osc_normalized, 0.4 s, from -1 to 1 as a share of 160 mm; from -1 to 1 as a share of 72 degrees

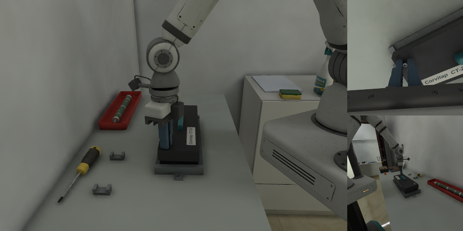R 203 467 82, 0 0 -100, 65 -76 0, 8. Base. Camera -323 661 422, 84 -35 -43, -39 -92 -2

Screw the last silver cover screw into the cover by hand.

[0.000, 0.000, 0.000, -0.006, 0.003, -0.672, 1.00, 0.000, 0.000, 0.000]
